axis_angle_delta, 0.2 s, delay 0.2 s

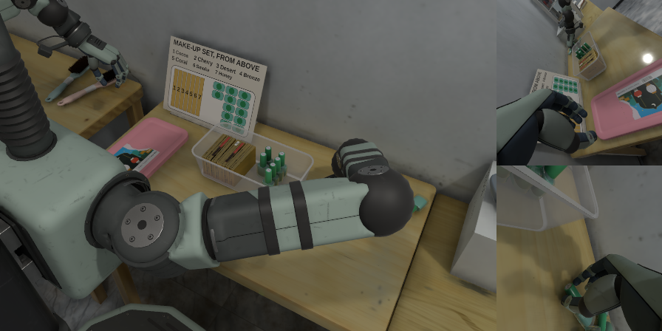R 555 -302 13, 11 -19 -98, 84 54 -1, 12, tips 13 23 105, 12 57 106, 5 37 62, -8 34 55. L 399 281 174, 1 0 -100, -47 88 -1, 23, tips 12 -22 104, 18 -57 105, 4 -57 106, -11 -57 102. Base. Camera -146 -520 795, 57 41 -71, 57 -82 -1

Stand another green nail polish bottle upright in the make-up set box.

right position: 0.0 0.0 -0.1; rotation: -0.32 0.95 0.04 0.1; gripper: 0.0; thumb: 0.0 0.7 0.0; index: 0.1 -1.0 0.0; middle: 0.0 0.0 0.0; ring: 0.0 0.0 0.0
left position: 0.0 0.0 0.0; rotation: -0.85 -0.50 -0.13 0.1; gripper: 2.3; thumb: 0.0 0.1 0.0; index: 0.0 0.0 0.0; ring: 0.0 0.1 0.0
base: 0.0 0.0 0.0
